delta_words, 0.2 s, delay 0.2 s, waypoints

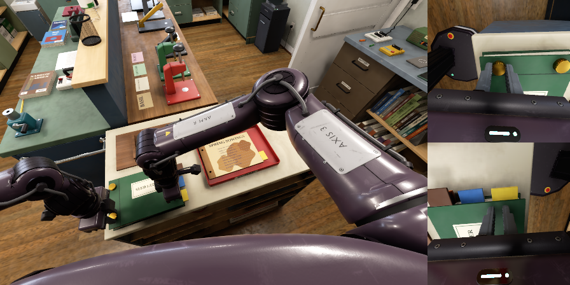R -135 616 210, 0 100 0, 32 0 -95, 13. L -333 609 129, 0 100 0, -22 0 98, 22. Base. Head -6 55. Camera 662, 0 82 57, 100 0 0

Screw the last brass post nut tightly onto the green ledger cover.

R right 1 down 3 tipaway 0 open 1 L left 1 away 1 cw 55 close 11 B500501500
